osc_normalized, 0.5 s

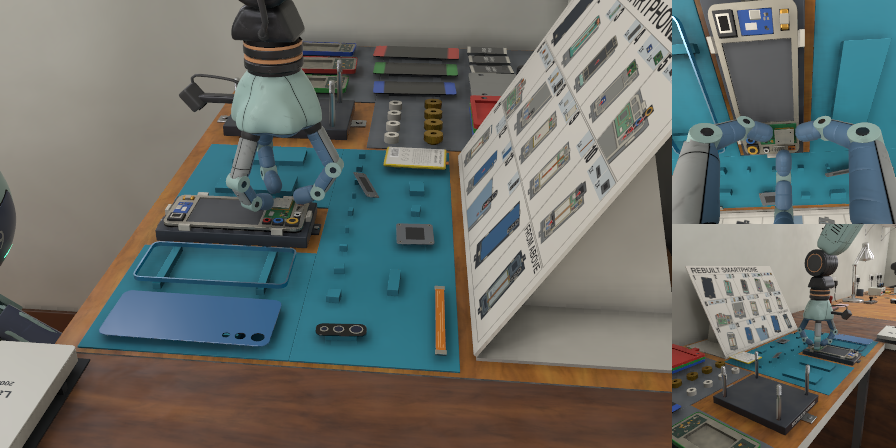R 408 -29 24, 1 0 -100, 55 84 0, 29, tips 0 -22 132, 20 11 132, -20 11 133. Base. Camera 559 -768 399, -11 87 -47, 99 12 0

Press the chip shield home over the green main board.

[-0.005, 0.000, 0.028, 0.000, 0.000, 0.000, 0.76, 0.000, 0.068, 0.000, -0.064, -0.030, 0.000, 0.060, -0.028, 0.000, 0.000, 0.000, 0.000]
